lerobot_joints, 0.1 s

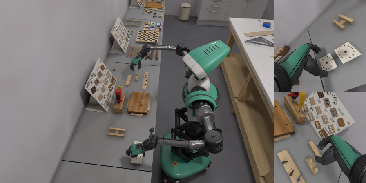R joints 87 76 -75 97 93 -60 -8, 540 -346 1025, 1 -1 -100, 88 47 0, 33, tips 15 23 125, 24 71 126, 6 71 126, -10 40 66, -21 39 60. L joints 60 105 -69 113 84 -37 14, 424 476 944, 0 0 -100, -100 0 0, 84, tips 15 3 125, 24 -96 125, 6 -96 125, -10 -40 66, -21 -39 60. Torso joints 270. Base. Camera 334 1166 2155, 9 -73 -68, -99 -13 1
{"right_j1.pos": 87.3, "right_j2.pos": 75.5, "right_j3.pos": -75.4, "right_j4.pos": 97.0, "right_j5.pos": 93.0, "right_j6.pos": -59.8, "right_j7.pos": -8.3, "right_grip.pos": 34, "right_thumb_x.pos": 14.9, "right_thumb_y.pos": 22.8, "right_thumb_z.pos": 124.6, "right_index_x.pos": 23.8, "right_index_y.pos": 70.9, "right_index_z.pos": 125.8, "right_middle_x.pos": 6.5, "right_middle_y.pos": 70.7, "right_middle_z.pos": 125.6, "right_ring_x.pos": -9.6, "right_ring_y.pos": 40.5, "right_ring_z.pos": 65.7, "right_little_x.pos": -21.5, "right_little_y.pos": 38.9, "right_little_z.pos": 59.7, "left_j1.pos": 59.6, "left_j2.pos": 105.4, "left_j3.pos": -68.8, "left_j4.pos": 112.9, "left_j5.pos": 84.3, "left_j6.pos": -37.5, "left_j7.pos": 14.0, "left_grip.pos": 87, "left_thumb_x.pos": 14.8, "left_thumb_y.pos": 2.6, "left_thumb_z.pos": 124.6, "left_index_x.pos": 24.0, "left_index_y.pos": -96.0, "left_index_z.pos": 125.2, "left_middle_x.pos": 6.1, "left_middle_y.pos": -95.8, "left_middle_z.pos": 125.4, "left_ring_x.pos": -9.7, "left_ring_y.pos": -39.8, "left_ring_z.pos": 65.9, "left_little_x.pos": -21.4, "left_little_y.pos": -39.2, "left_little_z.pos": 59.6, "t1.pos": 270.0, "forward.pos": 0.0, "left.pos": 0.0, "turn_left.pos": 0.0}

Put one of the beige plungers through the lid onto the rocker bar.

{"right_j1.pos": 81.3, "right_j2.pos": 77.8, "right_j3.pos": -76.7, "right_j4.pos": 94.7, "right_j5.pos": 96.2, "right_j6.pos": -53.6, "right_j7.pos": -16.7, "right_grip.pos": 35, "right_thumb_x.pos": 15.1, "right_thumb_y.pos": 22.2, "right_thumb_z.pos": 124.6, "right_index_x.pos": 23.7, "right_index_y.pos": 70.8, "right_index_z.pos": 125.8, "right_middle_x.pos": 6.5, "right_middle_y.pos": 70.9, "right_middle_z.pos": 125.7, "right_ring_x.pos": -9.6, "right_ring_y.pos": 40.5, "right_ring_z.pos": 65.8, "right_little_x.pos": -21.3, "right_little_y.pos": 38.9, "right_little_z.pos": 59.8, "left_j1.pos": 59.6, "left_j2.pos": 105.4, "left_j3.pos": -68.8, "left_j4.pos": 112.9, "left_j5.pos": 84.3, "left_j6.pos": -37.5, "left_j7.pos": 14.0, "left_grip.pos": 87, "left_thumb_x.pos": 14.9, "left_thumb_y.pos": 2.5, "left_thumb_z.pos": 124.6, "left_index_x.pos": 24.0, "left_index_y.pos": -96.2, "left_index_z.pos": 125.2, "left_middle_x.pos": 6.1, "left_middle_y.pos": -95.4, "left_middle_z.pos": 125.3, "left_ring_x.pos": -9.8, "left_ring_y.pos": -40.5, "left_ring_z.pos": 65.4, "left_little_x.pos": -21.3, "left_little_y.pos": -39.2, "left_little_z.pos": 59.6, "t1.pos": 270.0, "forward.pos": 0.1, "left.pos": -0.1, "turn_left.pos": 0.0}
